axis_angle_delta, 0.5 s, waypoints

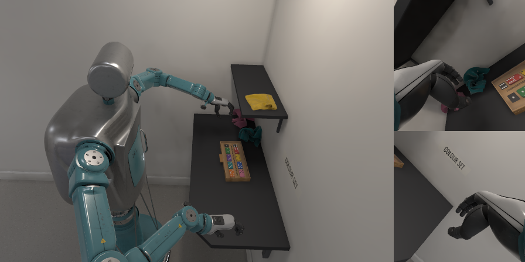R 514 -260 122, 33 6 -94, 93 16 34, 42, tips 15 18 124, 21 75 125, 4 75 125. L 544 431 177, 30 4 -95, -94 -15 -30, 46, tips 15 -16 124, 21 -78 125, 4 -77 125. Base. Camera 384 -734 961, 0 79 -61, 100 2 3

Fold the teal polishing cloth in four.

right position: 0.0 0.0 0.0; thumb: 0.0 0.0 0.0; index: 0.0 0.0 0.0; middle: 0.0 0.0 0.0
left position: 5.4 4.2 -8.6; rotation: -0.13 0.91 0.39 7.8; gripper: 4.6; thumb: 0.0 0.0 0.0; index: 0.0 0.0 -0.1; middle: 0.0 0.0 0.0
base: 0.1 0.1 0.0
